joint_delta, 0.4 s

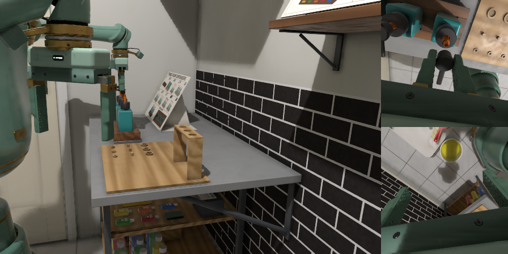R joints 58 62 -39 123 145 -149 43, 385 -314 257, -1 0 -100, -94 34 0, 110. L joints 76 99 -73 114 123 -103 -117, 329 505 229, 1 0 -100, 26 -97 0, 25. Torso joints 361. Base. Camera 536 -784 375, 6 97 -23, 100 -6 3

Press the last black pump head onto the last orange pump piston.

R499501501501500500500500 L494479495475486511491490
